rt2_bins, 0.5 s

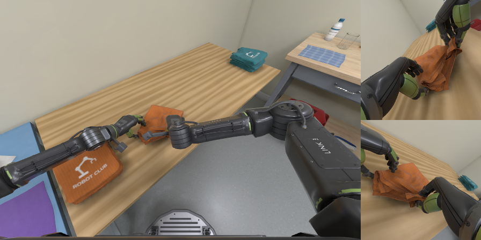R 475 46 60, 19 10 -98, 97 11 20, 4, tips 15 35 125, 21 54 126, 4 54 126, -12 47 122, -28 49 109. L 497 193 41, 31 -25 -92, -82 42 -39, 46, tips 15 -16 124, 21 -77 125, 4 -77 125, -12 -77 122, -28 -80 109. Base. Head 0 50. Camera 100 2 591, 64 0 -77, 0 -100 0

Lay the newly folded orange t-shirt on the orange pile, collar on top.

0 128 128 128 128 128 128 255 128 128 128 128 128 128 128 128 128 128 128 128 128 128 128 123 128 129 128 128 128 133 128 128 128 128 128 128 128 128 128 128 128 128 128 128 128 128 128 128 128 128
